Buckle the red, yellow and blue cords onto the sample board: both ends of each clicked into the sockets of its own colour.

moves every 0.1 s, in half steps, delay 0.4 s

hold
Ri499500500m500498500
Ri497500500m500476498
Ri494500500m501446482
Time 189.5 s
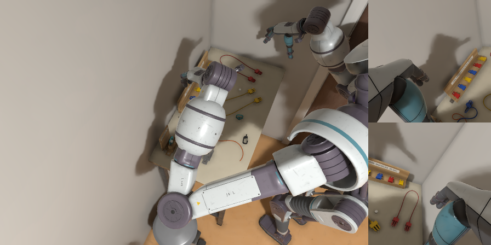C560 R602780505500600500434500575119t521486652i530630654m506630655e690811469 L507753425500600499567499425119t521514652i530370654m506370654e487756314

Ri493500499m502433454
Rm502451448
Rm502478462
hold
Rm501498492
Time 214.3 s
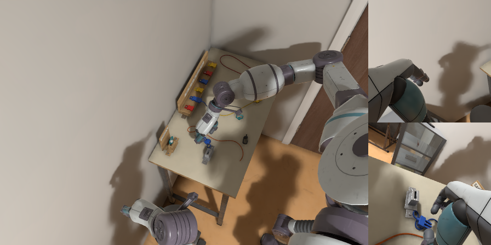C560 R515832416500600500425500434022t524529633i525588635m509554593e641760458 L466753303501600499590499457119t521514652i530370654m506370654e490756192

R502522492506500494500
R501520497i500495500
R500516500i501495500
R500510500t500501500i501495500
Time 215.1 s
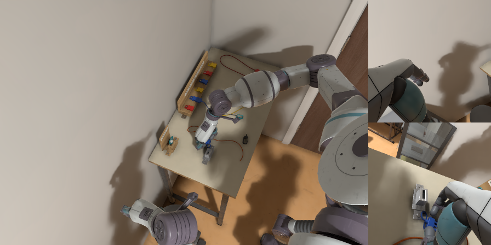C560 R516839412509599509426513434014t524534633i526582635m509554593e635765457 L466753303501600499590499457119t521514652i530370654m506370654e490756192

Rt500506497i501494497m500500496
Rt501509496i502492495
Ri502492496m500500496
Rt501509497i502490496m500500496
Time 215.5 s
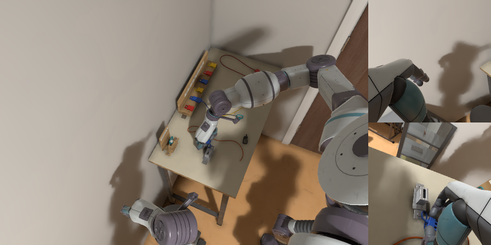C560 R516840412509599509426513434010t524535634i526577636m509554593e635765456 L466753303501600499590499457119t521514652i530370654m506370654e490756192

R500498500m500500496
R500482500m500500496
R500458500m500500496
R501422502498498501500e502464518
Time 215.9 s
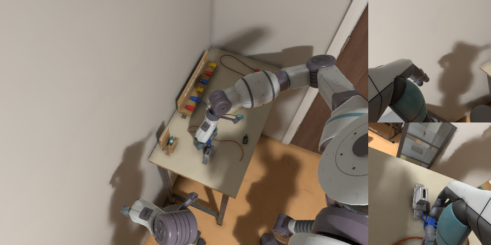C560 R516839412509599509426513434009t524536633i527577635m509554589e635765456 L466753303501600499590499457119t521514652i530370654m506370654e490756192

R502396506498496501500t501510496m500500496e504452521
R507382529498492501500e511444524
R513380553497488502500e520438523
R520388582494484502500m500501498
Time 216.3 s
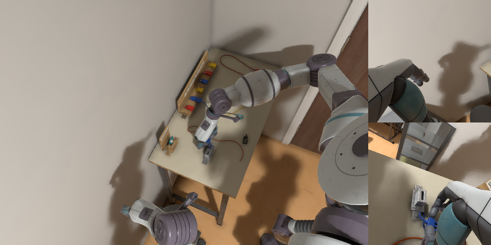C560 R516835412509599509426513434009t524536633i527577635m509554584e635763457 L465753303501600499590499457119t521514652i530370654m506370654e490756192

R521396607494484502500
R524430620494484502500
R526466621496484500500
R526502621496486500500
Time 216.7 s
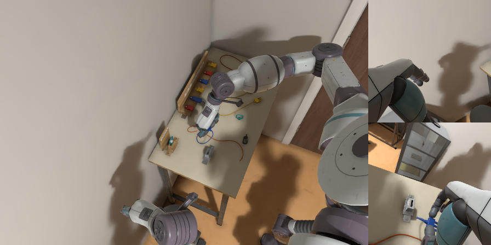C560 R517815416507599508428511431009t524536633i527577635m509554580e638751462 L465753302501600499590499457119t521514652i530370654m506370654e490757192

R524530622497486502500
R524564622497484502500e493512497
R524594620497484502500e481526496
R523612618498486501500
